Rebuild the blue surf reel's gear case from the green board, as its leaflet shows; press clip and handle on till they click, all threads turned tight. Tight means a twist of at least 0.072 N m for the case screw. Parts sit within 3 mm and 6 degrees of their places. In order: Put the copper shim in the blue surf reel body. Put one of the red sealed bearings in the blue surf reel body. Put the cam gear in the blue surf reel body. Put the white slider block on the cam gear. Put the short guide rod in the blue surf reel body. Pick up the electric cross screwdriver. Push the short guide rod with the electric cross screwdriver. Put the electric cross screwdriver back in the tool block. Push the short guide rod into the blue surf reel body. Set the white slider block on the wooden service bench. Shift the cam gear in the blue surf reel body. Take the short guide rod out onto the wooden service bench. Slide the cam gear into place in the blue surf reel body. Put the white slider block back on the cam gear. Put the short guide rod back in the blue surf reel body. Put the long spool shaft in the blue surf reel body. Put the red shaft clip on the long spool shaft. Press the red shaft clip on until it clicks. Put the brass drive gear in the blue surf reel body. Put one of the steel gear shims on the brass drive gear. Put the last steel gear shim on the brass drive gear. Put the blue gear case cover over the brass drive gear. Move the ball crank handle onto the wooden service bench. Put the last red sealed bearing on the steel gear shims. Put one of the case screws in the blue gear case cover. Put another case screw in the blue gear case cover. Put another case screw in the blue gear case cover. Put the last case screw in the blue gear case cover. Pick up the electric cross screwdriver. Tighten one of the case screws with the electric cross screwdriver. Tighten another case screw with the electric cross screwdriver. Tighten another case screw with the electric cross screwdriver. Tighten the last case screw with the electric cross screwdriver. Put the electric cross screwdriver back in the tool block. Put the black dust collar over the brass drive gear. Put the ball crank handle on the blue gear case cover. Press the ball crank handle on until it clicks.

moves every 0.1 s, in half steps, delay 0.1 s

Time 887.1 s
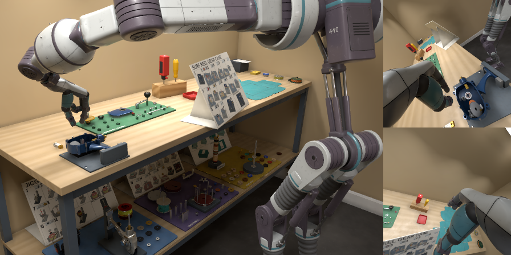C521 R540503693500600500456500590119t521486652i530630654m506630655e645497718 L400617555501600501436502423004t522459653i524425655m509446593e468518489

L502502479
L501502485
hold
hold
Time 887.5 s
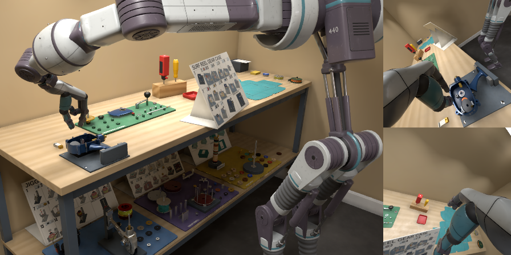C521 R540503693500600500456500590119t521486652i530630654m506630655e645497718 L401617550501600501436502423004t522459653i524425655m509446593e469517487

hold
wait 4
Lt505498500i500496501m500500502
Lt533485497i498469501m499499517
Lt556463482i504431490m497463555
